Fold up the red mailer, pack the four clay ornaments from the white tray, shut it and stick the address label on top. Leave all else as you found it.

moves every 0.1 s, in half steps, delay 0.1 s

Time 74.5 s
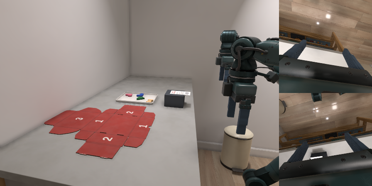C516 R602550475499600500476500403110e647507535 L569561374500600500476500403110e617517319

hold
R500496500 L500496500
R500488500e500486500 L500486500e500486500
R500474500e500472500 L500474500e500472500
R500462500e500462500 L500462500e500462500
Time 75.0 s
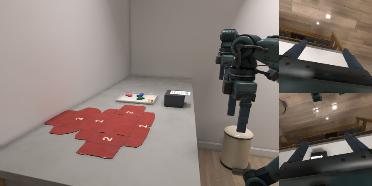C516 R602548475499600500476500403110e647506535 L569559374500600500476500403110e617516319

R500454500e500458500 L500454500e500458500
R500448500e500454498 L500448500e500454502
R500454500e500456500 L500454500e500456500
R500456500e500458500 L500456500e500458500
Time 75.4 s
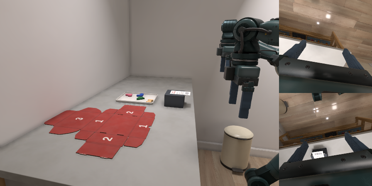C516 R602537475499600500476500403110e647496535 L569548374500600500476500403110e617506319

R500458500e500458500 L500458500e500460500
R500460500e500458500 L500460500e500460500
R500460500e500458500 L500460500e500458500
R500460500e500460500 L500460500e500458500
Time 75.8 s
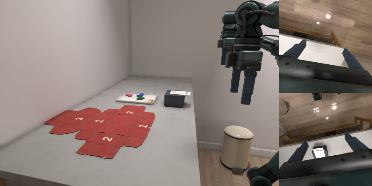C516 R603528475500600500476500403110e647487535 L569539374500600500476500403110e617497319

R500460500e500460500 L500462500e500460500
R500460500e500460500 L500460500e500460500
R500460500e500460500 L500458500e500460500
R500460500e500460500 L500460500e500460500
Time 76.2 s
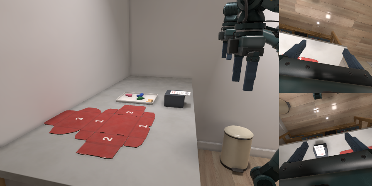C516 R603519475499600500476500403110e647478535 L569530374500600500476500403110e617488319

R500462500e500460500 L500462500e500460500
R500468500e498464502 L500468500e500462498
R500480500e498472502 L500480500e500472498
hold
